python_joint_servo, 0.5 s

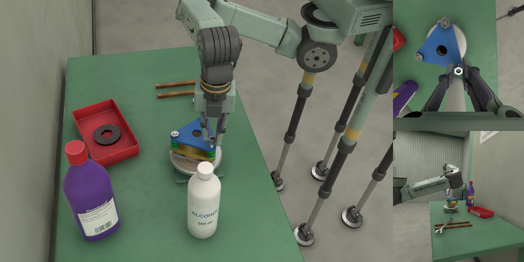R joints 28 106 -69 106 -68 105 -164, 611 204 158, -1 0 -100, -93 38 1, 17. Torso joints 511. Base. Camera 847 765 816, -22 -64 -73, -95 31 2
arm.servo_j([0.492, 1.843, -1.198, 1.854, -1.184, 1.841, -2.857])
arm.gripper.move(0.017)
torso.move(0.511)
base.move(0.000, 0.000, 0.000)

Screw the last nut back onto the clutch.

arm.servo_j([0.508, 1.857, -1.218, 1.868, -1.181, 1.806, -2.870])
arm.gripper.move(0.012)
